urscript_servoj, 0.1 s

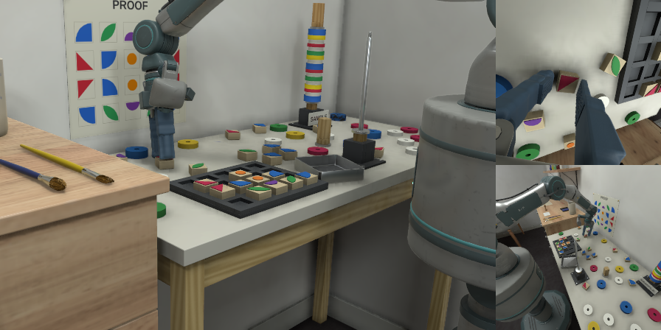R joints -12 70 59 12 65 -56, 667 180 36, -26 14 -95, -84 46 30, 42. Torso joints 229. Base. Camera -150 1013 348, 56 -78 -28, -80 -59 4
servoj([-0.2034, 1.2182, 1.0236, 0.2151, 1.1373, -0.9768])
rq_move(137)
set_torso([0.229])
set_base([0.000, 0.000, 0.0000])

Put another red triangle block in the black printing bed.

servoj([-0.2055, 1.2258, 1.0242, 0.2170, 1.1273, -0.9772])
set_base([0.000, 0.000, -0.0001])
